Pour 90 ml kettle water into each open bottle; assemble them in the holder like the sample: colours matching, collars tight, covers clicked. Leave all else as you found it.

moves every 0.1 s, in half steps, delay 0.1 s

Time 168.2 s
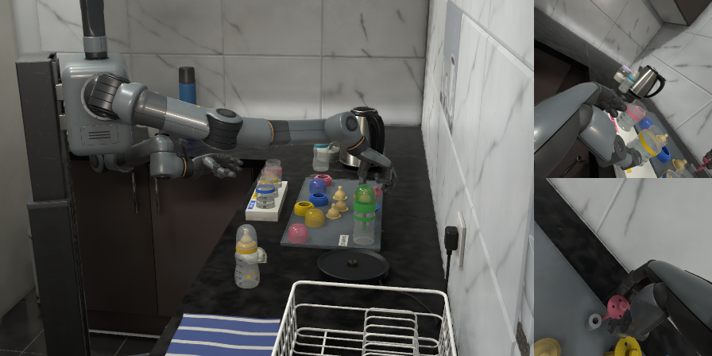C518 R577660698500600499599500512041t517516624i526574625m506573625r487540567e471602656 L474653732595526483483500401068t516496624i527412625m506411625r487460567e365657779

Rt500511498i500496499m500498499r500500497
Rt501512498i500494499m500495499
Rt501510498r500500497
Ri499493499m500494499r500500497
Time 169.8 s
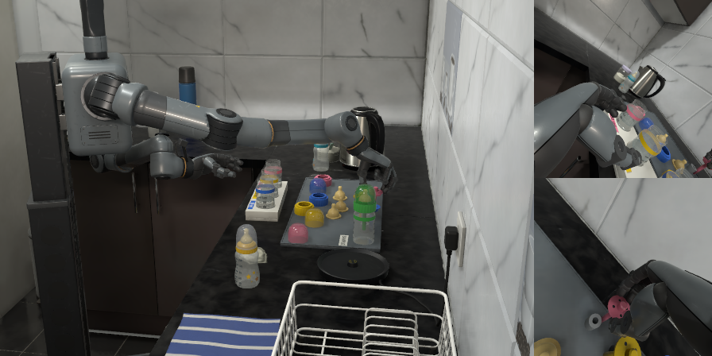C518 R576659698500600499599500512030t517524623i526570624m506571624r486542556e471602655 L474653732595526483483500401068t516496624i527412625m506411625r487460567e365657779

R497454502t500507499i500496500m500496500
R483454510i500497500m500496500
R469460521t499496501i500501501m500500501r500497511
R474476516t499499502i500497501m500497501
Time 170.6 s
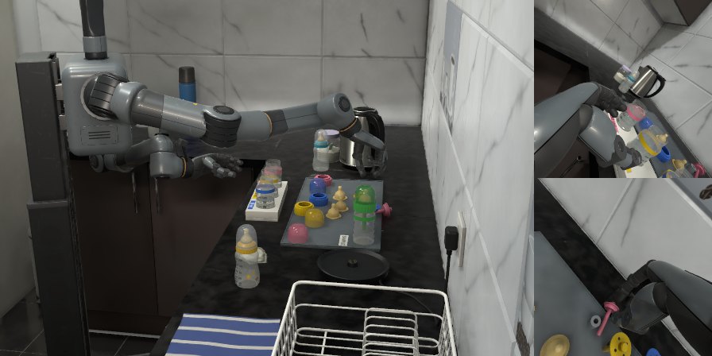C518 R572647701500600499599500512014t517531624i525561625m506562624r487540567e471599649 L474653732595526483483500401068t516496624i527412625m506411625r487460567e365657779

Rt500504500i499494500m500495500
Rt500505500i499493500m500495500
Rt500505500m500495500
Rt500501500i500500499m500500499
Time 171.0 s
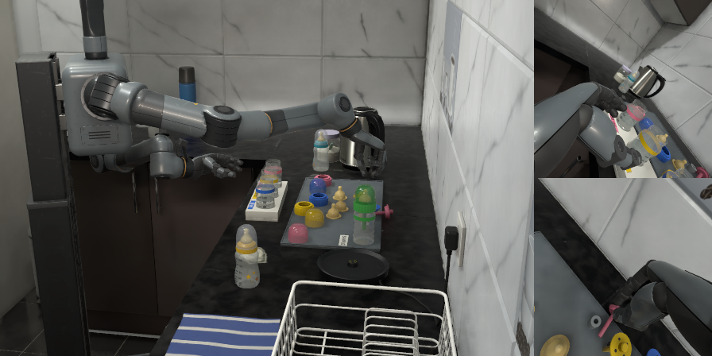C518 R572647701500600500599500512000t517538624i524553626m506555625r487540567e471599649 L474653732595526483483500401068t516496624i527412625m506411625r487460567e365657779

R494494490t500493500i501509499m500508500
R487488475t500487499i502516499m500514500
R479494454t500483500i502520499m500517501
R472510442t500482500i502520500m500517500
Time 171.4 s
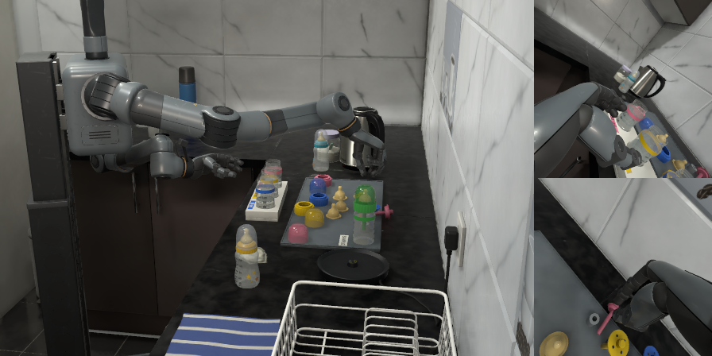C518 R570646698500600499599500512018t517529623i525563625m506565624r487540567e469599643 L474653732595526483483500401068t516496624i527412625m506411625r487460567e365657779

R474520446t500483500i502517500m500516500
R483524464t500489500
R491518482m500505500
hold
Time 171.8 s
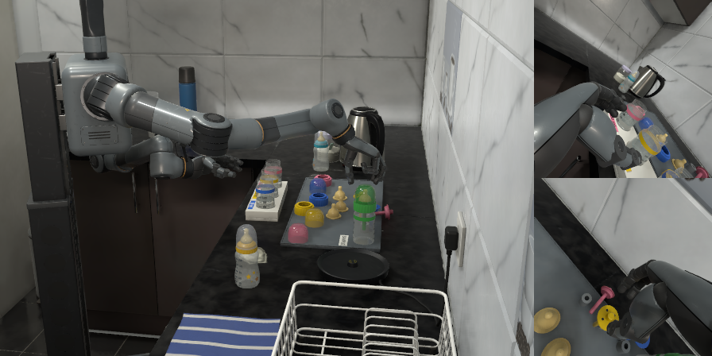C518 R566650688500600500599500512055t517511624i527583625m506583625r487540567e465601634 L474653731595526483483500401068t516496624i527412625m506411625r487460567e365657779

hold
hold
R500516500502500499500
R500532500
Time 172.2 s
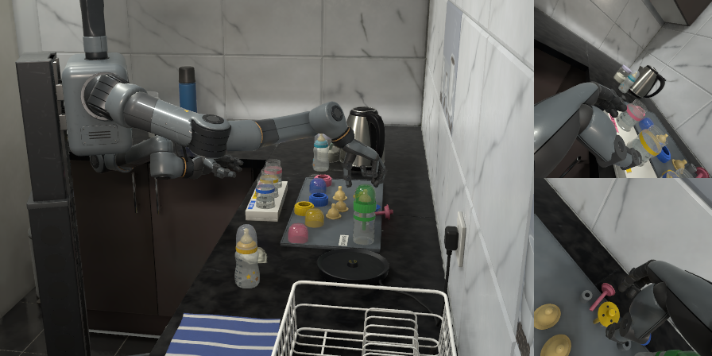C518 R566651688500600500599500512057t517510624i527583625m506584625r487540567e465602634 L474653732595526483483500401068t516496624i527412625m506411625r487460567e365657779

R500538500
R503532501
R501526502
R498518501
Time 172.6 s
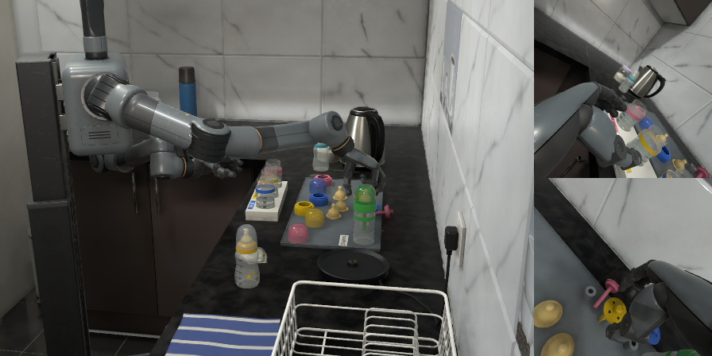C518 R566658688500600500599500512057t517510624i527583625m506584625r487540567e465605635 L474653732595526483483500401068t516496624i527412625m506411625r487460567e365657779

R497510499
hold
hold
hold
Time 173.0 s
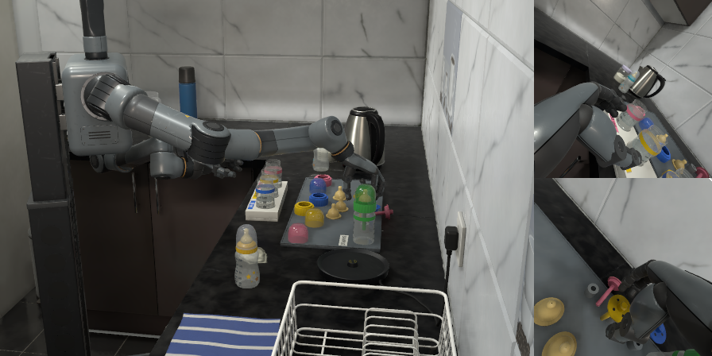C518 R565660687500600500599500512057t517510624i527583625m506584625r487540567e465606635 L474653732595526483483500401068t516496623i527412625m506411625r487460567e365657779

Rt500507500i500495500m500495500
hold
Ri500495500m500495500
Rt500504500i500495500m500495500
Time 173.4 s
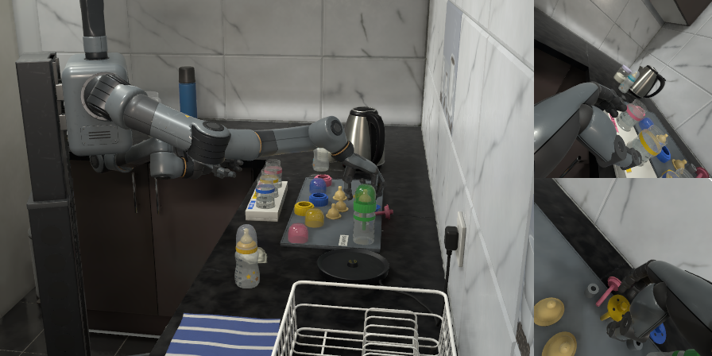C518 R565660688500600500599500512046t517516624i526579625m506579625r487540567e465606635 L474653732595526483483500401068t516496624i527412625m506411625r487460567e365657779

Rt500503500i500495500m500495500
Rt500504500i500495500m500495500
Rt500499500i500498500m500495500
Rt500501500m500499500
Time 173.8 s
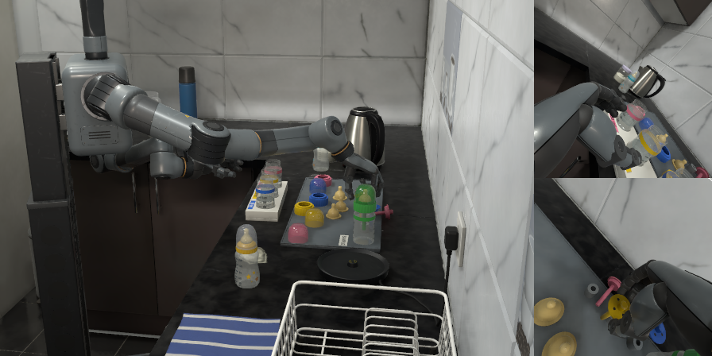C518 R565660688500600500599500512040t517517624i526574625m506574625r487540567e465606635 L474653732595526483483500401068t516496624i527412625m506411625r487460567e365657779

Rt500506499i500498499m500499499r500500499
Rt501511498i500496499m500498498r500500497
Rt501512498i500495499m500496498
R500500500t501510499m500495499r500500497
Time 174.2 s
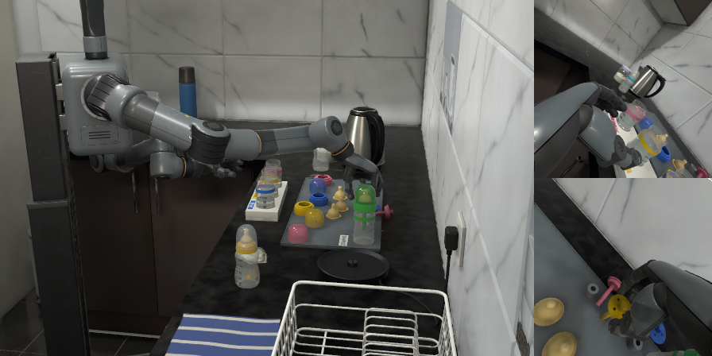C518 R565660688500600500599500512038t517519623i526574624m506574624r487540564e465606635 L474653732595526483483500401068t516496624i527412625m506411625r487460567e365657779

Ri500494499r500500497
Rr500500497
Rr500500497
hold
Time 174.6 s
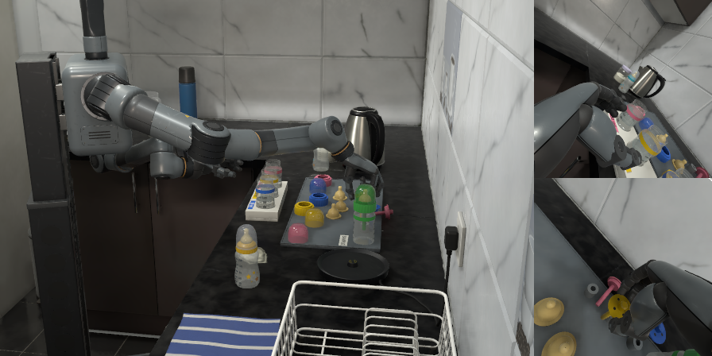C518 R566660687500600500599500512038t517519624i526574624m506573624r487540561e465606635 L474653732595526483483500401068t516496624i527412625m506411625r487460567e365657779

Rt501510498r500501497
R500494500
R500486500
R500472500r500501499
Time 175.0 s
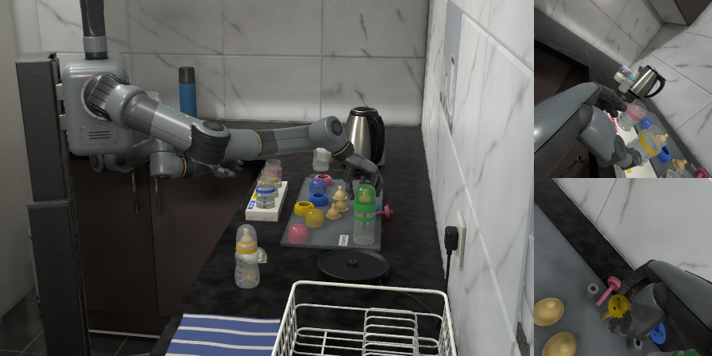C518 R566659688500600500599500512038t517519623i526574624m506573624r487541558e465605635 L474653732595526483483500401068t516496624i527412625m506411625r487460567e365657779

R500458500
R490452503e502476487
R476454514e499476482
R454458525
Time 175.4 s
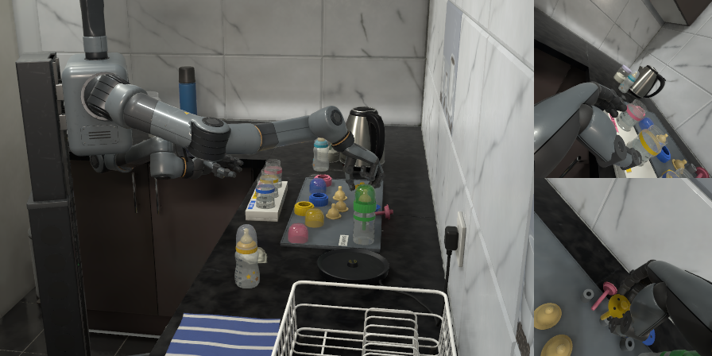C518 R564651688501600500599499512038t517519623i526574624m506573624r487542557e465601633 L474653732595526483483500401068t516496624i527412625m506411625r487460567e365657779

R432460539
R420464546499500503500
R418464550
R416464551
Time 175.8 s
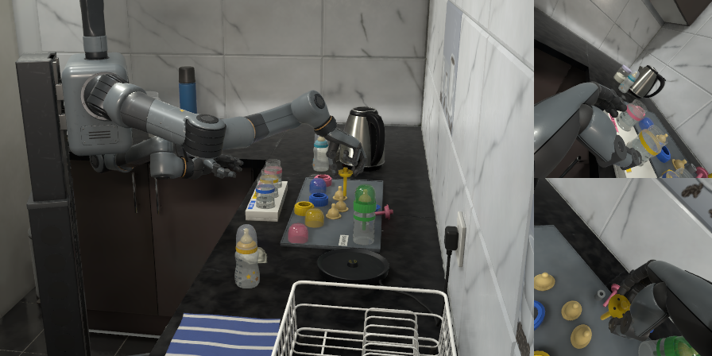C518 R550642697500600500599500512038t517519623i526574624m506573624r487542557e462599627 L474653732595526483483500401068t516496624i527412625m506411625r487460567e365657779

R418464550
R418464550
R416464551e503492501
R416464551e507490508
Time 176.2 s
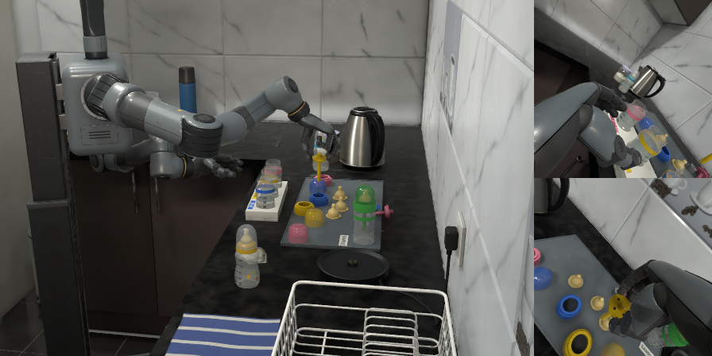C518 R532634707501600500599499512038t517519623i526574624m506573624r487542557e462598626 L474653732595526483483500401068t516496624i527412625m506411625r487460567e365657779

R415464549e510490513
R416464551
R418464550
R420478549
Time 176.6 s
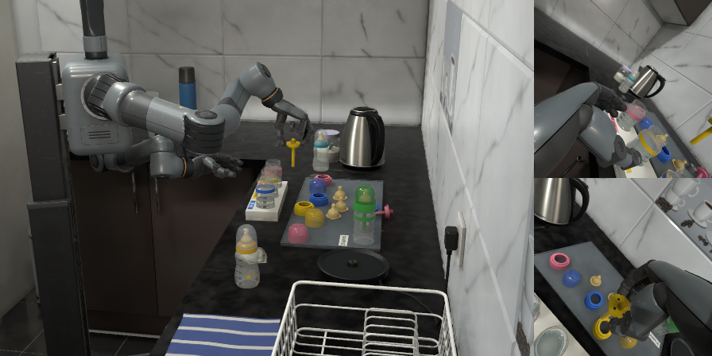C518 R515626718501600500599499512038t517519623i526574624m506573624r487542557e464597630 L474653732595526483483500401068t516496624i527412625m506411625r487460567e365657779

R423504547
R442542535
R471574518
R491586505e490530499
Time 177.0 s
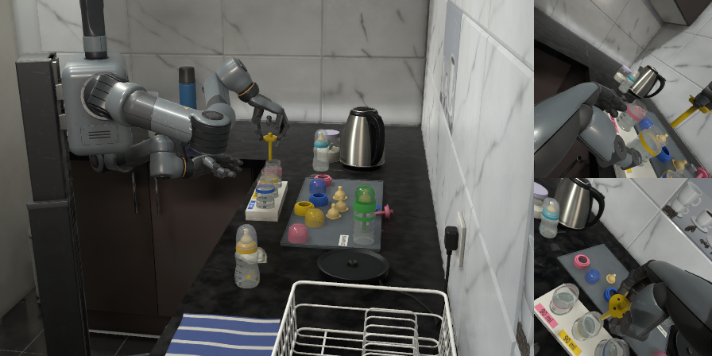C518 R500630727501600500599499512038t517519623i526574624m506573624r487542557e465602634 L474653732595526483483500401068t516496624i527412625m506411625r487460567e365657779

R500570500
R502544499
hold
R498502501
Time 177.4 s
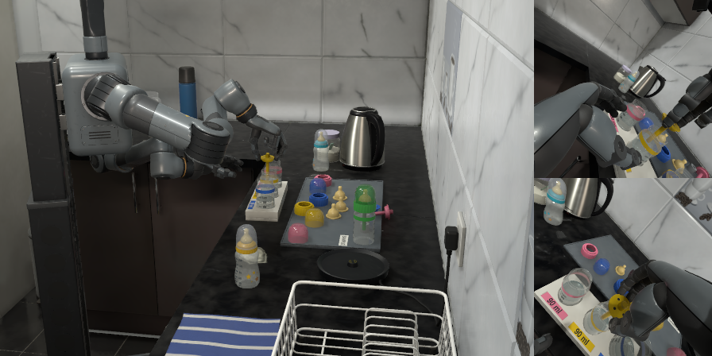C518 R500643727500600500599500512038t517519623i526574624m506573624r487542557e464606633 L474653732595526483483500401068t516496624i527412625m506411625r487460567e365657779

hold
hold
R505516497
R509532495
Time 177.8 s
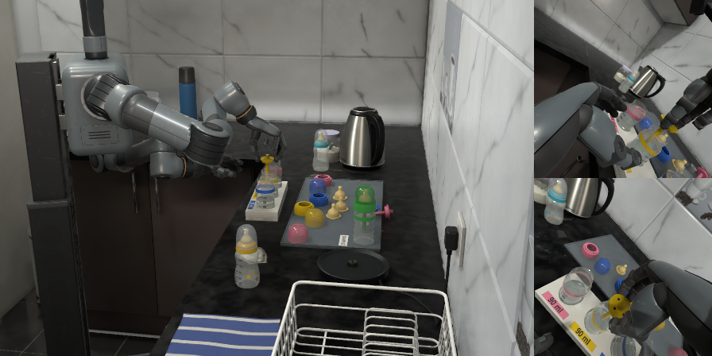C518 R500643727500600500599500512038t517519623i526574624m506573624r487542557e463606633 L474653732595526483483500401068t516496624i527412625m506411625r487460567e365657779

R507532496
R502524499
R501516502
R498512501
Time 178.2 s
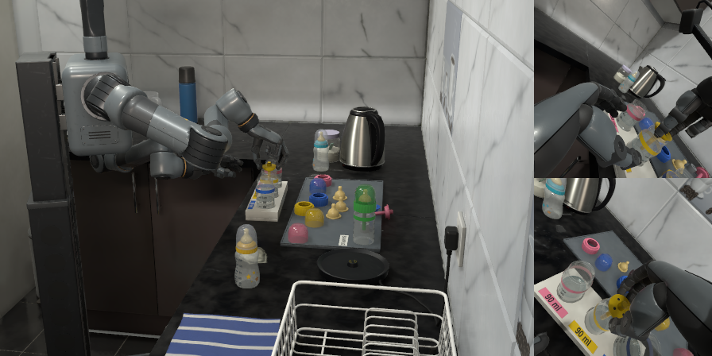C518 R501650726500600500599500512038t517519623i526574624m506573624r487542557e462608633 L474653732595526483483500401068t516496624i527412625m506411625r487460567e365657779

hold
R500502500
hold
hold
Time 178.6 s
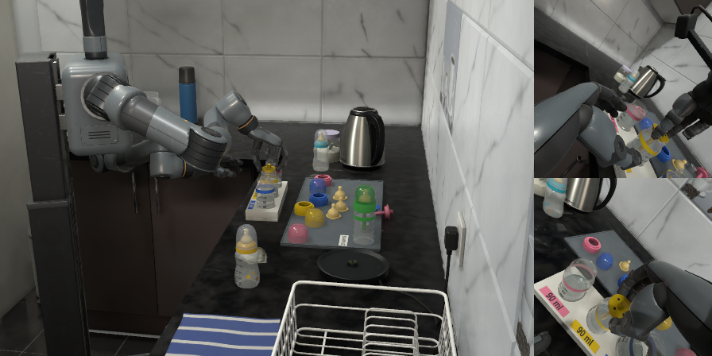C518 R501650726500600500599500512037t517519623i526574624m506573624r487542557e462609633 L474653732595526483483500401068t516496624i527412625m506411625r487460567e365657779

Rt500507499i500496500m500496499r500501499
Rt500502500i500499500m500499500r500501500
Rt500499500i500501500m500501500r500499500
Rt500499500i500501500r500499501
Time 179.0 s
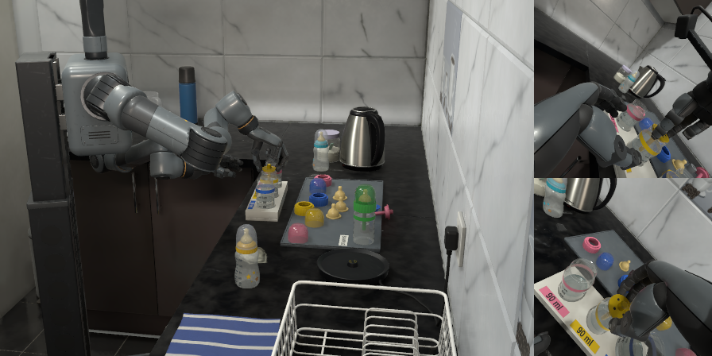C518 R501650726500600500599500512039t517519623i526574625m506573624r486543557e462609633 L474653732595526483483500401068t516496624i527412625m506411625r487460567e365657779

Rt500499500i500502500m500502500
Rt500498500i500502500m500503500
Rt500494500i501506500m500507500r500500501
Rt500492500i501507500m500508500r500499505
